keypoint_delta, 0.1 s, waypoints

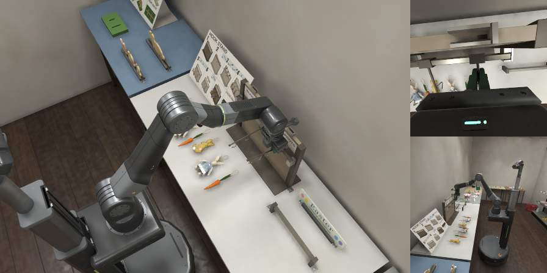R 234 1190 734, 13 99 7, 49 0 -87, 5. Base. Camera 1456, -3 83 56, 100 4 0

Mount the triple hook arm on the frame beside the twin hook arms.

R484520491530492512526492520 B500500500
